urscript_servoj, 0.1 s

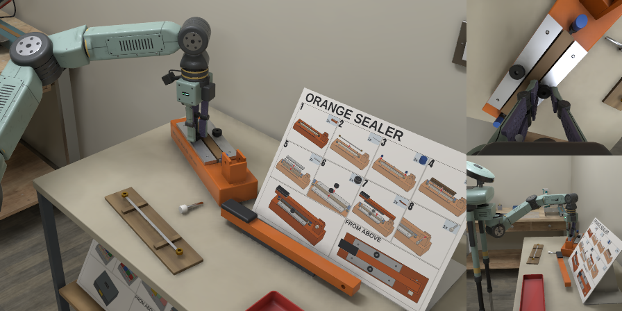R joints -36 116 84 84 65 98 -157, 755 -95 930, 0 0 -100, -96 -27 0, 22. Torso joints 532. Base. Camera -86 -970 1630, 63 56 -53, 68 -73 3
servoj([-0.6281, 2.0230, 1.4656, 1.4644, 1.1296, 1.7101, -2.7402])
rq_move(208)
set_torso([0.532])
set_base([0.000, 0.000, 0.0000])

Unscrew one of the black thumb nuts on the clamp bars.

servoj([-0.6302, 2.0411, 1.4845, 1.4639, 1.1105, 1.6949, -2.8859])
rq_move(186)
set_base([0.000, 0.000, -0.0001])
